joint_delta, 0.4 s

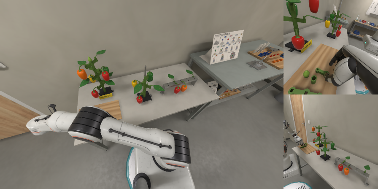R joints -75 57 65 -67 110 134, 369 545 74, 34 2 -94, 19 -98 5, 20, tips 21 37 176, 22 95 178, 9 62 104, -14 57 92, -30 56 83. Torso joints 463. Base. Camera 14 153 801, 60 -6 -80, -9 -100 0

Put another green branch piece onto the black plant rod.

R500502500510485507504t500498501i500502500m500500502r500500502l500500501
